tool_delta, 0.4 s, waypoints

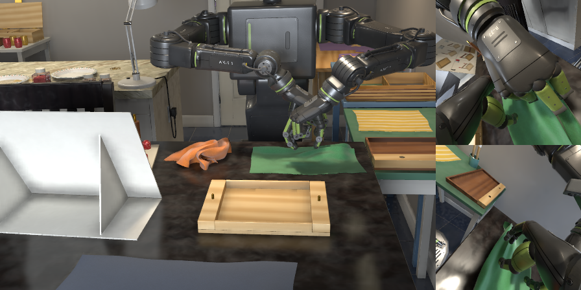R 225 503 1427, 1 100 0, 99 -1 -12, 40, tips 15 19 125, 24 74 126, 6 74 125, -10 40 66, -21 39 59. L 209 509 1337, 1 100 -1, 99 -1 -12, 40, tips 15 -19 125, 24 -74 126, 6 -74 125, -10 -40 66, -22 -39 60. Base. Camera 1482, -2 35 94, 100 4 0

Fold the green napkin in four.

R493494550500489500503t500498500i500502500m500501500r500500500l501500500 L502498547500500500502t500501500i500499500m500499500r500500500l500500501 B500500500
